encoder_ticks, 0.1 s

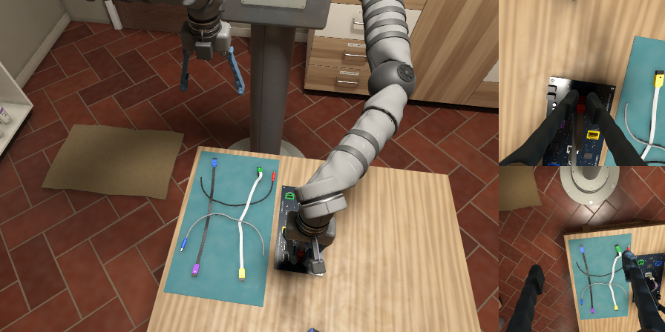R joints 102 38 -87 122 -115 115 -137, 400 -115 258, 0 0 -100, -6 100 0, 124. L joints 72 13 -71 46 94 -99 -119, 717 146 43, 12 -1 -99, -2 -100 1, 12. Camera 996 59 843, -54 -7 -84, -14 99 0
3204,2482,1063,3441,742,3358,494,124,2867,2194,1244,2577,3123,918,691,12

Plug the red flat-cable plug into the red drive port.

3204,2482,1063,3441,742,3358,494,124,2873,2188,1247,2564,3125,914,685,0
